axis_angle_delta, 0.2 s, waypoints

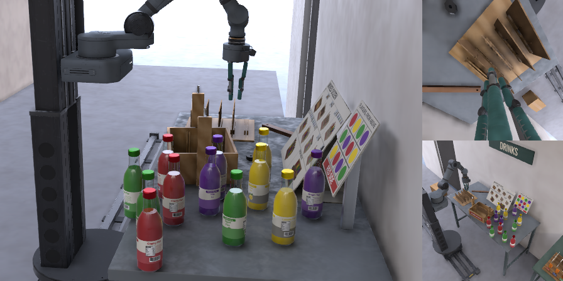R 553 124 131, -1 0 -100, -100 -1 1, 28. Base. Camera 621 -2045 660, -7 95 -31, 100 8 3

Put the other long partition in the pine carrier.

position: 0.0 0.0 -0.3; rotation: 0.61 -0.79 0.06 0.4
